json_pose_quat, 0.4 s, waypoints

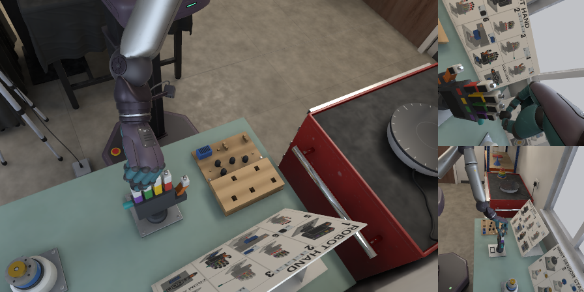R 520 -277 235, 7 -52 -85, 99 14 0, 4, tips 16 32 125, 17 58 125, 7 45 63, -10 43 56, -22 42 50. Base. Camera 816 -347 839, -39 38 -84, 57 81 11
{"arm": {"position": [0.520, -0.277, 0.235], "rotation": [0.208, 0.631, 0.725, -0.181], "gripper": 0.004, "thumb": [0.016, 0.032, 0.125], "index": [0.017, 0.058, 0.125], "middle": [0.007, 0.045, 0.063], "ring": [-0.010, 0.043, 0.056], "little": [-0.022, 0.042, 0.050]}, "base": [0.000, 0.000, 0.000]}

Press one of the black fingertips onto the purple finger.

{"arm": {"position": [0.520, -0.278, 0.227], "rotation": [0.208, 0.631, 0.725, -0.179], "gripper": 0.000, "thumb": [0.019, 0.049, 0.119], "index": [0.019, 0.043, 0.120], "middle": [0.007, 0.044, 0.063], "ring": [-0.010, 0.044, 0.055]}}
